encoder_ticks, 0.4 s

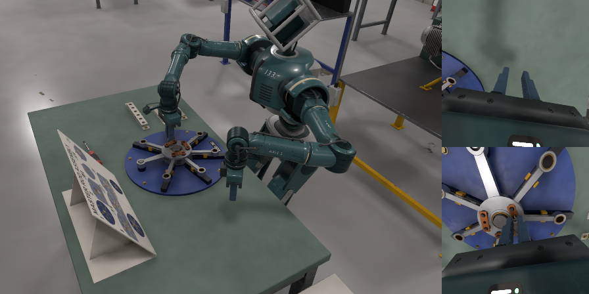R joints 103 5 -108 71 -73 78 52, 510 15 100, 1 0 -100, 18 -98 0, 10. L joints 91 79 -82 103 92 -99 -1, 406 429 140, 0 0 -100, 42 91 0, 28. Torso joints 403. Base. Camera 765 1191 955, -30 -74 -60, -94 34 4
3216,2108,821,2858,1221,2940,2638,10,3083,2951,1113,3218,3098,926,2036,28,403,0,0,2048

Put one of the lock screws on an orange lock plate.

3207,2102,815,2851,1216,2937,2637,0,3083,2951,1113,3219,3098,926,2036,28,403,0,0,2048
